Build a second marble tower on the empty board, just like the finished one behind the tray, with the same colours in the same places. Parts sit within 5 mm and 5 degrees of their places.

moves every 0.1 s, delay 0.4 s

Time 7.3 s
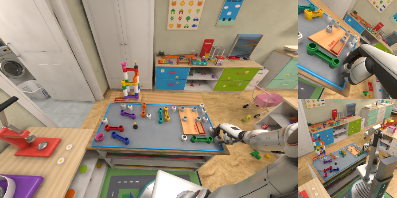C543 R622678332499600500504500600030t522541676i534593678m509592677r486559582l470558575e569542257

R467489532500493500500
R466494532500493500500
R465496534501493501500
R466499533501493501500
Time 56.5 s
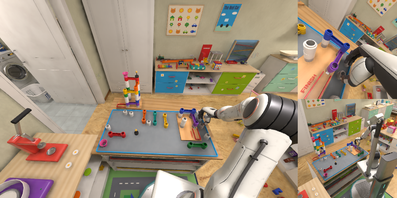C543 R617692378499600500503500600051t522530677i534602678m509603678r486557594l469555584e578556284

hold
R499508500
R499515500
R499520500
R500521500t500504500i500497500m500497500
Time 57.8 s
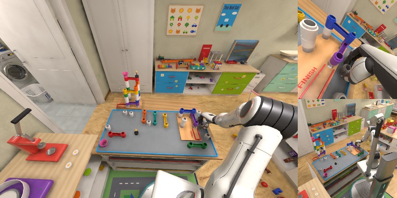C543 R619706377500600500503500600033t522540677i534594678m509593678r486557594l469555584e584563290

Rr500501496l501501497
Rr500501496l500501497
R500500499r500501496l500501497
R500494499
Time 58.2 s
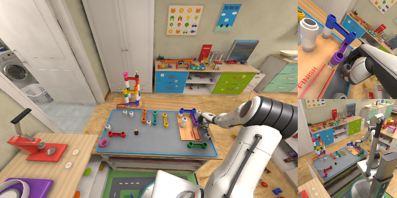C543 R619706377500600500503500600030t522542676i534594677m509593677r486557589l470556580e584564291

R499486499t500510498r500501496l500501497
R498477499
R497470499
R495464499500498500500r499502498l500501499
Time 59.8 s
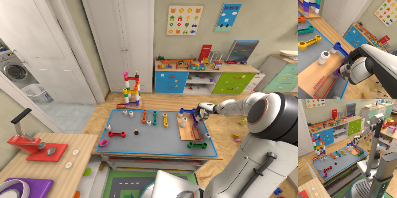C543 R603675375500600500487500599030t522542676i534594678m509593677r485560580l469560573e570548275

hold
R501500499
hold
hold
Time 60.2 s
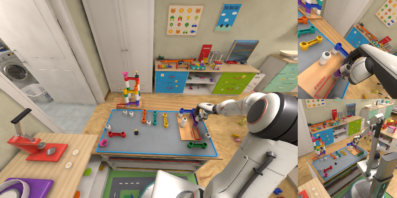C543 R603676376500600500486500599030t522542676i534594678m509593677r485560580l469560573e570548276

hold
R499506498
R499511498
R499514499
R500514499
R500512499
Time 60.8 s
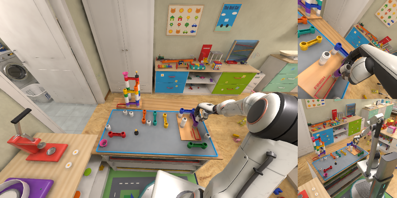C543 R603675376500600500486500599030t522542676i534594678m509593677r485560580l469560573e570548276

R500508499
R500505499
R500505499
R500505499
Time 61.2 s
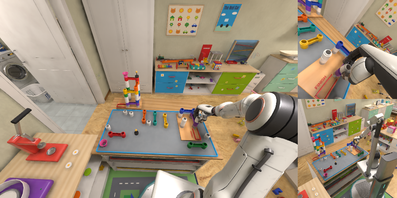C543 R603681375500600500486500599030t522542676i534594678m509593677r485560580l469560573e571550278

R499505499
R499504499
R499503499
hold
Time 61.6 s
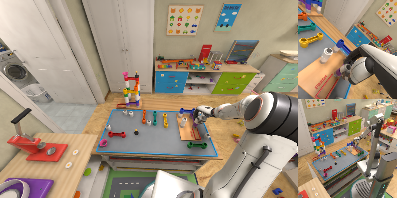C543 R603684375500600500486500599030t522542676i534594678m509593677r485560580l469560573e572551279

hold
R500502499t500505499i500497500m500498500
R500501499t501500500i500500501m500499500
Rt500499500i500501500m500501500
Rt500498500i500502500m500502500
Rt500498500i500502499m500503500
Rt500497500i500503500m500503500
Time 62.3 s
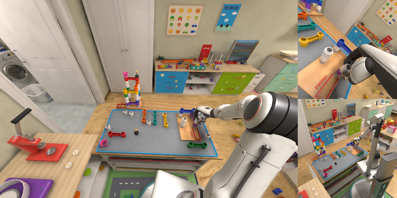C543 R603685376500600500486500599030t521542676i534594678m509593677r485560580l469560573e573551280

R499499499t500493500i500506500m500506500r500500504l501497503
R499497499t500493500i500505500r500498505l500498504
R500493499t500494500r500497510l501497508
R501489498l501499504
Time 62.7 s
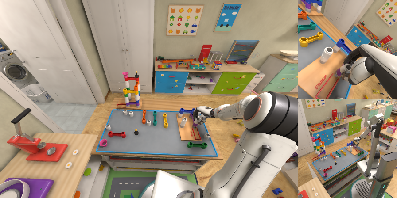C543 R603685375500600500486500599034t522540676i534596678m509596678r485560580l469560573e573551280

R504482494t500498500i500501500m500501500r500500505l501500502
R508476488m500501500r500500503l501500502
R516478479r500500503
R523488472l500500502
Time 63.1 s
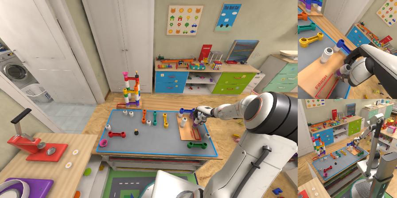C543 R603683375500600500486500599047t522533676i534601678m509601678r486558585l469557577e572551279

R524506471r500500502l500500503
R521523474499500500500
R517534479
R515538481t500499500l501499501
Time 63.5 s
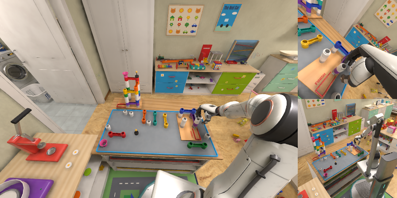C543 R607674370500600500486500599050t521531676i534602678m509602678r486557592l470556581e570547272

R513533483
R511525484
R508517486
R506512489
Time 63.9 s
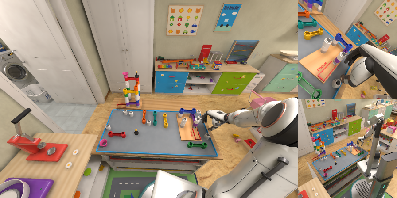C543 R616681360500600500486500599050t521531676i534602678m509602678r486557594l469556584e576548272

R503506494
hold
hold
hold
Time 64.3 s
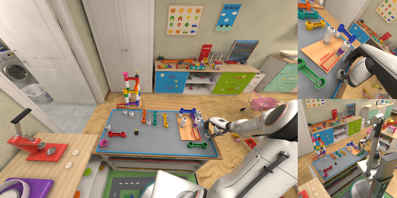C543 R621693353500600500486500599051t521530676i534602678m509602678r486557594l470555584e582552274

hold
R500507500
R500515500
R500520500
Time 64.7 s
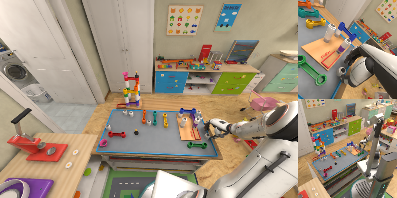C543 R622694352500600500486500599051t521530676i534602678m509602678r486557594l470555584e583553274

R500521499t500502500i500498500m500498500
R499518499t500508500i500492500m500492500
R499514499t500511500i500488500m500488500
R500508499t500510500i500490500
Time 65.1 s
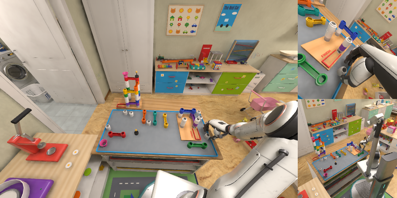C543 R622698352500600499486501599051t521530676i534602678m509602678r486557594l470555584e585554275

R500505499t500502500i500495500m500495500
Ri499500500m500500499
Rt500504499i499498499m500498499r500500498l500500498
Rt501510498i499496499m500497499r500500496l501500496
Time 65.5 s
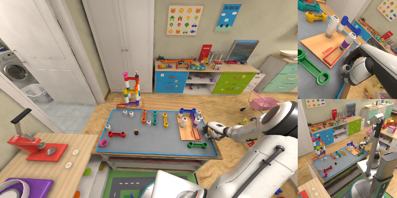C543 R622706352500600499486501599033t521539676i534593678m509593678r486557594l470555584e588558279

Rt501511498m500496499r500500496
Rt501512498i500494499m500495499r500500496l501501496
Ri499493498m500494498r500500496l501501496
R499500499t501511497r500501496
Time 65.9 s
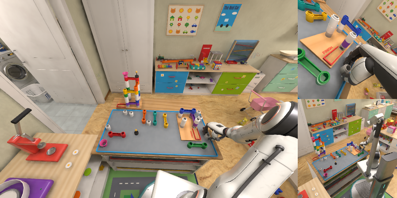C543 R622706352500600499486500599031t521539676i533591678m509591677r486557593l470555583e589559279

R499493499r500501496l500501497
R499485500r500501496l500501497
R497476504
R493470508r500501496l500501497
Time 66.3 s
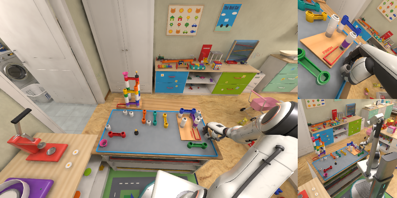C543 R622706352500600500486500599029t522540677i534591678m509591678r486557587l470556578e589559279

R489463512
R486460515
R485459519r499502498l500501499
R484461521
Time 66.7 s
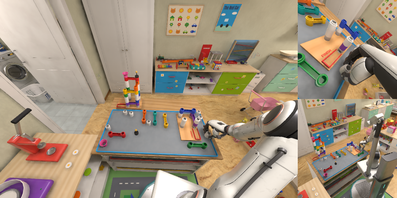C543 R621698353500600500486500599029t522540676i533591678m509591677r486558583l470557575e586555277

R481465523
R478469525
R479477525
R481484523
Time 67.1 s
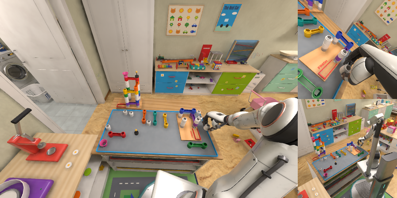C543 R615680361500600500486500599029t522540676i533591678m509591677r486559580l469559573e576548272

R486491518
R489494512
R495497505
R498499501
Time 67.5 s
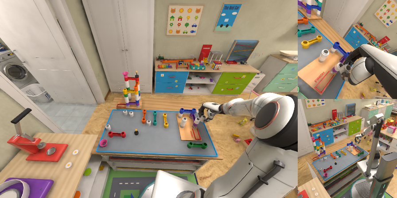C543 R607668371500600499486501599029t522540676i533591678m509591677r486560580l469559572e569545270

hold
hold
R500506498
R500511498
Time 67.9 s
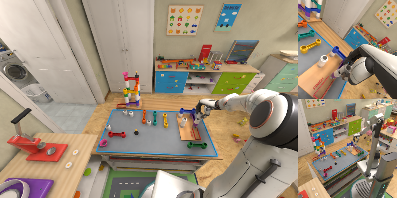C543 R603666376500600499486501599029t522540676i533591678m509591677r486560580l469559572e567545272

R500514499
R500515499
R500512499
R500507499
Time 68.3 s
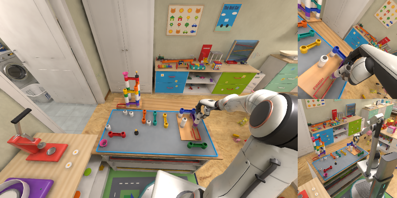C543 R603667376500600500486500599029t522540676i533591678m509591677r486560580l469559572e567546272

R500504499
R499505499
R499505499
R500505499t500512498m500495499r500501499
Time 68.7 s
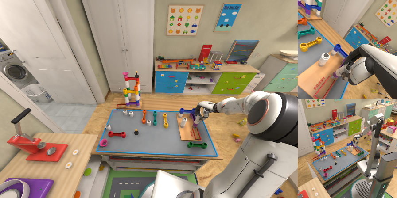C543 R603673376500600499486501599029t522540676i533591678m509591677r486560580l469559572e569547274

R500504499
R500503499
hold
hold
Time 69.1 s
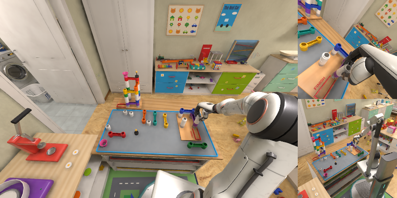C543 R603674376500600500486500599029t522540676i533591678m509591677r486560580l469559572e569548275

R500502499t500506498i500497499m500497499
Rt500500499i500499500m500499500
Rt500499500i500501500m500501500
Rt500499500i500502500m500502500
Rt500498500i500503500m500503500
Rt500498500i500503500m500503500
R500499499t500492500i500508500m500509500r500498505l501498504
R500496499t500494500i500508500l500498504
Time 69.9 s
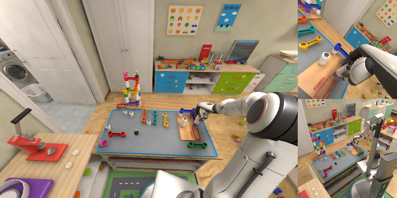C543 R603675376500600500486500599032t521538676i534591678m509591678r486561579l469559572e569548276

R500492499t500496500r500496506l501497508
R502490499r500499507l500499505
R511489501l501500505
R522491505r500500506l500500504
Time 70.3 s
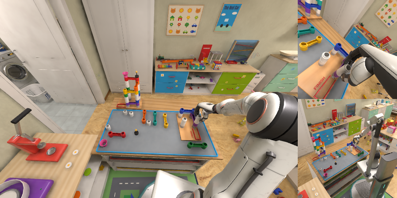C543 R603675376500600500486500599043t521533676i534597678m509598678r486559582l469558574e569548276

R530503510500498500500r500500503
R534516516500496500500t500499500i500501500m500501500r500500503
R528523524500494500500r500500502l501499501
R522525532500492500500l501499501
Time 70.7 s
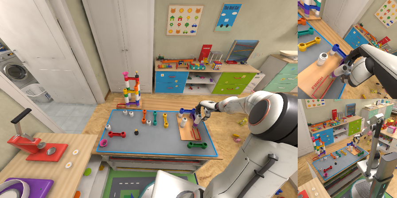C543 R606670377500600500486500599049t521531676i534601678m509601678r486558590l469557581e569547274

R514525536501490500500
R510524538501490499500
R507523539502490499500
R506522539502490500500
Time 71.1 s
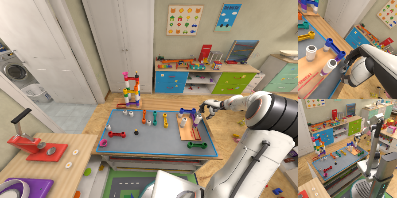C543 R619676386500600499479501598050t521531676i534602678m509602678r486557593l469556584e579556283

R505521534502491500500
R504517528502493499500
R503513522502495499500
R502508515501497500500
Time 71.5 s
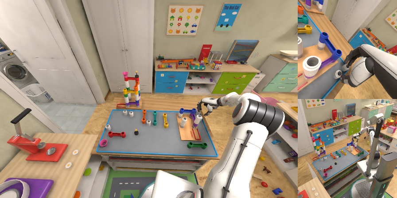C543 R624687403500600499463501593050t521530676i534602678m509602678r486557594l470555584e588573298

R501505508501498500500
hold
hold
hold
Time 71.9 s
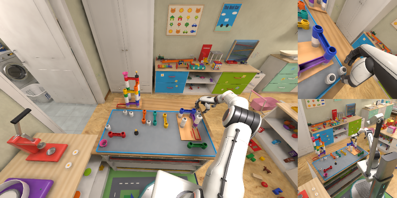C543 R626694414500600499454501589050t521530676i534602678m509602678r486557594l470555584e592591307

R499507500
R499514500501500500500
R499519500
R500520499t500502500i500498500m500497500
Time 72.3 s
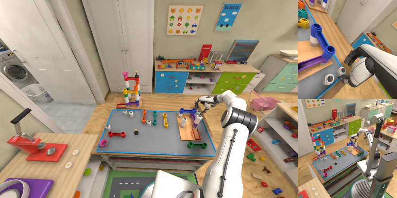C543 R626694416500600499453501588050t521530676i534602678m509602678r486557594l470555584e593595309

R500517499t500508500i500492500m500492500
R499513499t500512500i500489500m500488500
R499508499t500507500i500493500m500498500
R499504499i499499499m500498499r500500499
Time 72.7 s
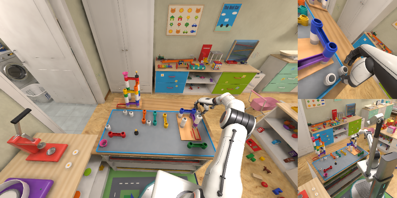C543 R626701416500600500453500588050t521530676i534602678m509602678r486557594l470555584e594597309

R500502499t501506498i499498499m500497498r500500496l501501497
R500502499t501509498i499497499m499494499l501501496
Rt500504499i500498500m500498500r500500496
Rt500504499i500498500m500498500r500500496l501501496
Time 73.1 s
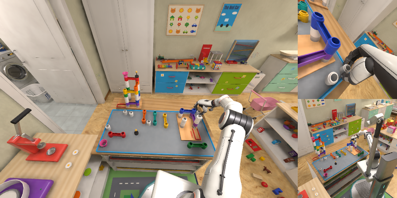C543 R626705416500600500453500588033t521539677i534593678m509594678r486557594l470555584e594601310

Rt500505499i500497500r500500496
Rt500507499i500496499m500496499r500501496l501501497
R499500499r500501496l500501497
R499494499t500508499i499496499m500495499r499501496l500501497
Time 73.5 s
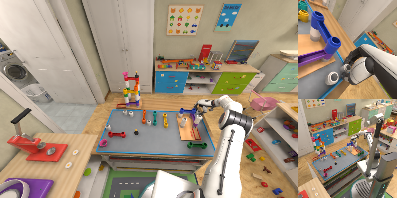C543 R626706416500600500453500588031t521541676i533594678m509593678r486557589l470556581e594601310

R499485499i499496499r499501496l500501497
R498475498t500509498m500495499r499501497l500501497
R496468497i500495499
R492462495t500510497m499494498r500502498l500501498
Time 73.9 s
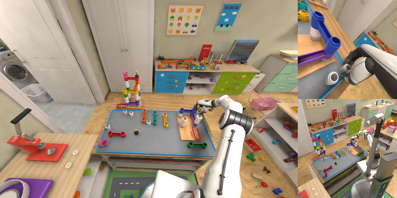C543 R626705416500600500453500588031t521541676i534593677m509592678r486558584l470558576e594601310

R487459493t500511497i500494499
R484458491r500502499
R482460490499500500500i499495499m500493498
R477464487r499501499
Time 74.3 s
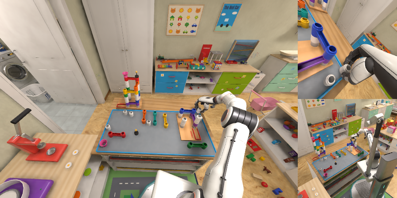C543 R625694415500600501453499588030t521541677i534592678m509592678r486559581l469559573e593594308

R474468485
R473475484
R475483485
R479492489
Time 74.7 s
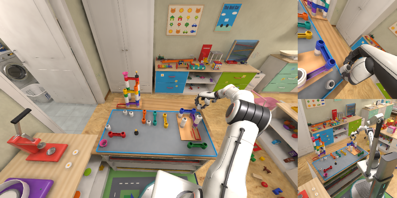C543 R617676411500600501453500588029t521541676i534592678m509592678r486560580l469559572e587578303

R485496492
R492499495
hold
R500500499
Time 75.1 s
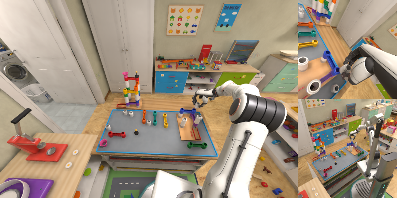C543 R607666405501600501453500588029t521541676i534592678m509592678r485561579l469560572e580565295

hold
R500501499
R500505499
R500509498
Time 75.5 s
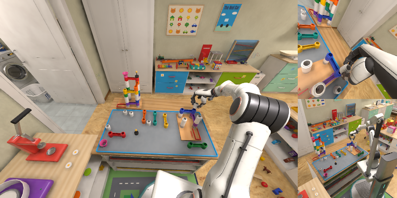C543 R604665404500600500453500588029t521541676i534592678m509592678r485561579l469560572e577562294

R500513498
R500514499
R500512499
R500507499
R500505499
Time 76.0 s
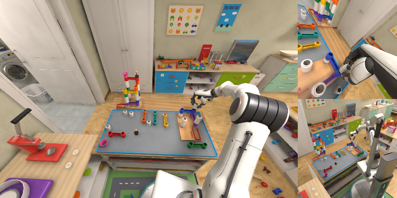C543 R604667403500600500453500588029t521541676i534592678m509592678r485561579l469560572e578563294

R500505499
R499505499
R499504499
R500504499
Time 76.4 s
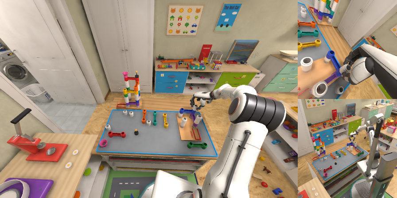C543 R604672403500600500453500588029t521541676i534592678m509592678r485561579l469560572e578564295

R500503499
Rt499511497m500493497
hold
hold
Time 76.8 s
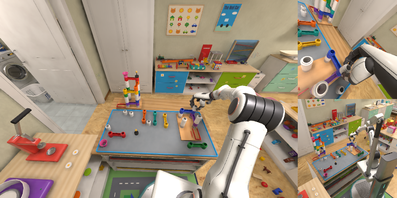C543 R604674403500600500453500588029t521541676i534592678m509592678r485561579l469560572e579565296

Rt499506499i500498500m500497499
R500501498t500501500i500501500m500500501
Rt500499500m500501500
Rt500499500i500502500m500502500
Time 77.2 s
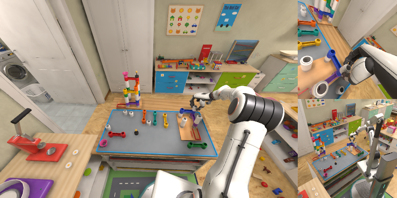C543 R604674404500600500453500588029t521541676i534591678m509591678r485561579l469560572e579565296

R499501499t500498500i500503500m500502500
R499500499t500498500i500503500m500503500
R500498499t500493500i500507500m500508500r500500504l501498505
R500496499i500506500r500498505l500498504
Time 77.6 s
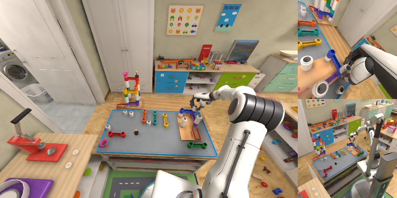C543 R604674403500600500453500588032t521539676i534592678m509592678r485561579l469560572e579565296

R500492499r500497510l501497508
R498487499500499500500t501504500i500497500m500496500r500497511l501498509
R489481499500496500500i499499500m500498500
R477477499500492500500t501509499i499497500m500497499r500500502l501500502
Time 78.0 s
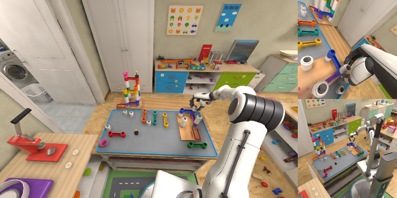C543 R604674403500600500453500588042t521535676i534598678m509598678r485560581l469558574e579565296

R463481498500488500500t500502500i500497500m500498500r500500501l501500501
R454490497500485500500t500502500i500498500m500498500
R449500497499483500500t500498500
R449507497499483500500t500501500i500499500
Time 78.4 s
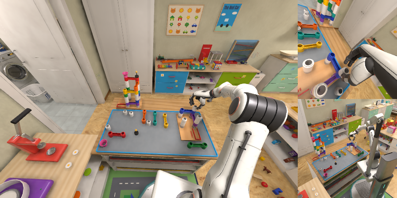C543 R600667403500600500449500586041t521536676i534598678m509598678r486557593l469556584e577563294

R451514497500484501500t500499500i500499500m500499500
R451518497500484501500
R453521497500484501500
R454522497500485501500
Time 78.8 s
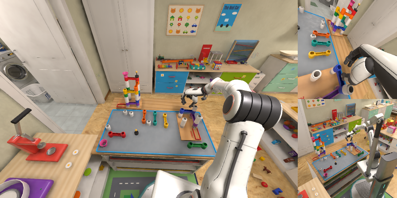C543 R580664402501600500431501572037t522538676i533596678m509596678r486557594l470556584e571560294

R454523497500485501500
R454523497500485501500
R454524497500485501500
R455524497500485501500
